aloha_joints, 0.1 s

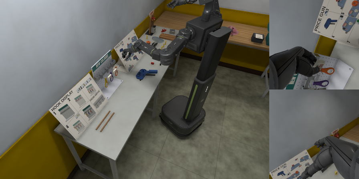R joints 120 45 -83 134 -111 70 -36, 432 -7 554, 28 79 -54, 93 -37 -7, 81, tips 13 -10 103, 18 89 104, 3 90 105, -11 90 102, -24 88 86. L joints 96 113 -106 121 38 -51 31, 372 571 268, 5 43 -90, -97 -18 -14, 7, tips 13 -29 104, 20 -49 105, 5 -49 104, -9 -36 47, -18 -35 43. Torso joints 820. Base. Camera -675 1319 1154, 55 -45 -70, -63 -77 0
[1.676, 1.977, -1.848, 2.118, 0.667, -0.894, 0.547, 0.09, 0.013, -0.029, 0.104, 0.020, -0.049, 0.105, 0.005, -0.049, 0.104, -0.009, -0.036, 0.047, -0.018, -0.035, 0.043, 2.103, 0.786, -1.443, 2.330, -1.945, 1.220, -0.623, 1.00, 0.013, -0.010, 0.103, 0.018, 0.089, 0.104, 0.003, 0.090, 0.105, -0.011, 0.090, 0.102, -0.024, 0.088, 0.086, 0.820, 0.000, 0.000, 0.000]

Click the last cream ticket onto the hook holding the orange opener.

[1.717, 1.945, -1.880, 1.990, 0.633, -0.952, 0.624, 0.00, 0.014, -0.040, 0.101, 0.019, -0.043, 0.103, 0.005, -0.045, 0.103, -0.009, -0.035, 0.047, -0.018, -0.035, 0.043, 2.100, 0.787, -1.445, 2.334, -1.950, 1.219, -0.619, 1.00, 0.013, -0.010, 0.103, 0.018, 0.089, 0.104, 0.003, 0.090, 0.105, -0.011, 0.090, 0.102, -0.024, 0.088, 0.086, 0.822, 0.000, 0.000, 0.000]
